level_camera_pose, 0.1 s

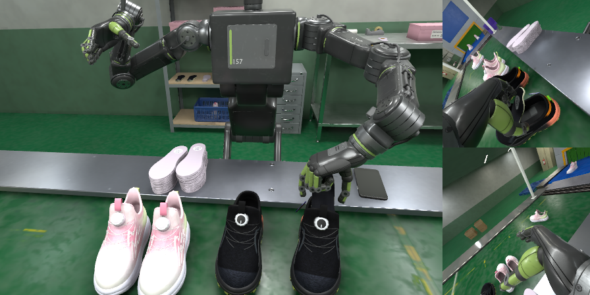R -284 118 796, 46 41 -79, -87 5 -49, 96, tips 15 -12 123, 21 106 124, 4 106 125, -13 107 122, -28 104 102. L 212 405 535, -3 100 -5, 96 2 -28, 45, tips 15 -5 124, 15 -87 125, 6 -44 74, -10 -40 66, -21 -39 59. Camera 513, -1 46 89, 100 3 0
R429530449546541421413505451096t500500500i500500500m500500500r500500500l500500500 L553601384497600495596502472045t500500500i500500500m500500500r500500500l500500500

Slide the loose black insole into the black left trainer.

L554598386499600501596502472045l500500499
